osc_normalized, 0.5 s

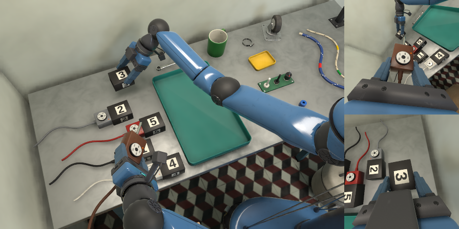R 478 -806 100, 68 5 -73, 9 -100 1, 65. L 559 -385 327, -6 -81 -59, -52 53 -67, 55. Camera 555 -101 1033, -17 -44 -88, -93 37 0

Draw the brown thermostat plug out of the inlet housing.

[0.004, -0.041, -0.317, 0.018, 0.020, -0.026, -0.17, 0.000, 0.000, 0.000, 0.000, 0.000, 0.000, 0.05]
